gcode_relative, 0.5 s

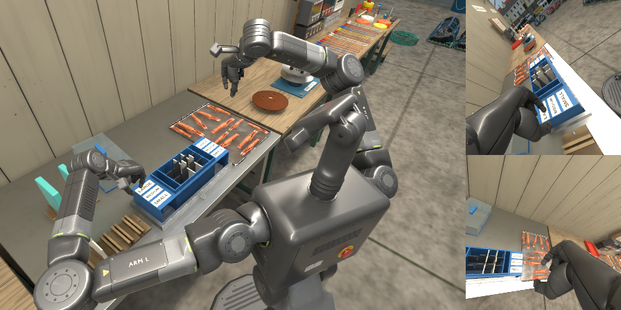R 432 52 1309, 0 0 -100, 100 0 0, 19, tips 15 23 124, 15 71 125, 7 44 75, -10 40 66, -21 39 59. L 369 395 1035, 2 -3 -100, -55 83 -3, 11, tips 15 -29 124, 15 -65 125, 7 -44 74, -10 -40 66, -22 -39 59. Base. Camera -274 393 1753, 65 -35 -68, -41 -91 7

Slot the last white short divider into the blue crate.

T1 G91 G1 X-0.3 Y0.2 Z0.1
T2 G91 G1 X-57.1 Y98.8 Z8.6 A0.8 B0.4 C-2.2 S11.0
